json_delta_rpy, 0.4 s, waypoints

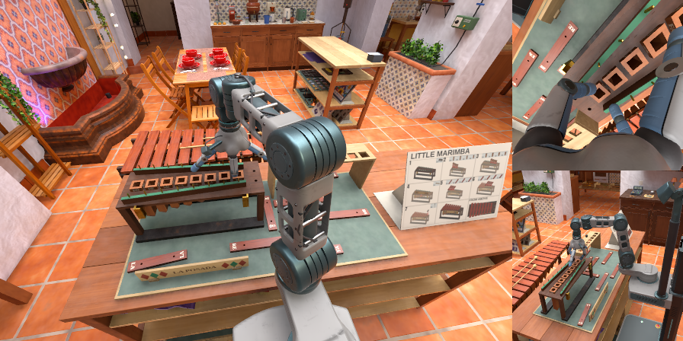R 542 152 252, 0 0 -100, 100 0 0, 42, tips 0 -16 157, 126 0 136, 0 45 158, -126 0 136. Base. Head -8 43. Camera 22 152 723, 73 -10 -68, -14 -99 0

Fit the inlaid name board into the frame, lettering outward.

{"arm": {"position": {"x": -20.3, "y": 9.9, "z": 21.3}, "rotation": {"roll": 0.0, "pitch": 0.1, "yaw": -3.5}, "grip": 0.25, "thumb": {"thumb_x": 0.0, "thumb_y": -10.0, "thumb_z": 0.0}, "index": {"index_x": -45.0, "index_y": 0.0, "index_z": 22.0}, "middle": {"middle_x": 0.0, "middle_y": -12.9, "middle_z": 0.0}, "ring": {"ring_x": 45.0, "ring_y": 0.0, "ring_z": 22.0}}, "base": {"forward": 0.1, "left": 0.0, "turn_left": 0.0}}
